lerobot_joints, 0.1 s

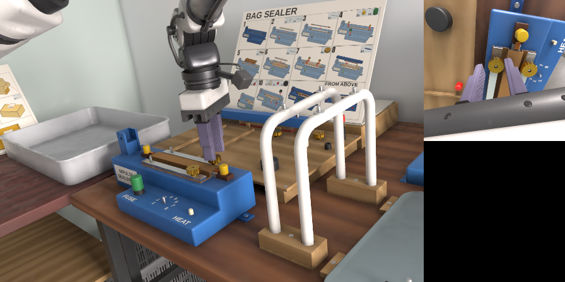R joints 64 108 -105 126 -83 67 134, 629 -30 71, 0 0 -100, -97 -24 0, 32. Torso joints 660. Base. Camera 113 -473 328, 71 62 -33, 60 -78 -15
{"j1.pos": 63.8, "j2.pos": 107.9, "j3.pos": -105.4, "j4.pos": 125.6, "j5.pos": -83.5, "j6.pos": 67.4, "j7.pos": 134.1, "grip.pos": 29, "t1.pos": 660.5, "forward.pos": 0.0, "left.pos": 0.0, "turn_left.pos": 0.0}

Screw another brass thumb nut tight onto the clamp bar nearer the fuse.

{"j1.pos": 60.8, "j2.pos": 107.1, "j3.pos": -103.9, "j4.pos": 119.3, "j5.pos": -81.1, "j6.pos": 69.9, "j7.pos": 118.9, "grip.pos": 29, "t1.pos": 660.4, "forward.pos": 0.0, "left.pos": -0.1, "turn_left.pos": 0.0}
